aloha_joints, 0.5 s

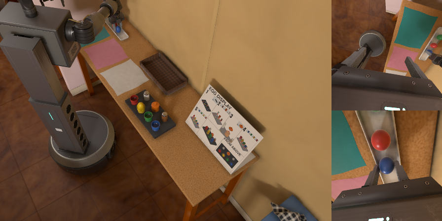R joints 82 9 -113 43 -66 12 84, 650 -208 42, 0 0 -100, 70 -72 0, 42. L joints 137 13 -118 125 -51 28 -114, 400 106 350, 0 0 -100, 72 -70 0, 110. Torso joints 813. Camera -1042 -934 1486, 57 11 -82, 21 -98 1
[2.383, 0.235, -2.060, 2.190, -0.896, 0.490, -1.984, 1.00, 1.423, 0.154, -1.981, 0.751, -1.160, 0.206, 1.470, 0.39, 0.813]

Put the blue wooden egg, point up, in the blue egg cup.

[2.383, 0.235, -2.060, 2.190, -0.896, 0.490, -1.984, 1.00, 1.430, 0.156, -1.977, 0.756, -1.167, 0.206, 1.471, 0.33, 0.813]
